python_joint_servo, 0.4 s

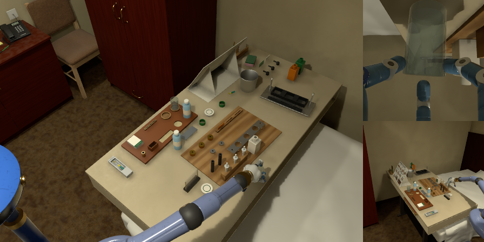R joints 26 71 29 53 -8 4 -84, 877 -135 957, 85 4 -53, 23 87 43, 39, tips 0 -34 146, 27 21 146, -13 7 141. Torso joints 578. Base. Camera -14 -498 2332, 47 47 -74, 67 -74 -5
arm.servo_j([0.449, 1.247, 0.507, 0.925, -0.138, 0.077, -1.464])
arm.gripper.move(0.039)
arm.move_thumb(0.000, -0.034, 0.146)
arm.move_index(0.027, 0.021, 0.146)
arm.move_middle(-0.013, 0.007, 0.141)
torso.move(0.578)
base.move(0.000, 0.000, 0.000)

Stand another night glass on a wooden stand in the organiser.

arm.servo_j([0.443, 1.195, 0.488, 0.951, -0.128, 0.094, -1.440])
arm.gripper.move(0.033)
arm.move_thumb(0.000, -0.027, 0.145)
arm.move_index(0.025, 0.009, 0.145)
arm.move_middle(-0.022, 0.012, 0.145)
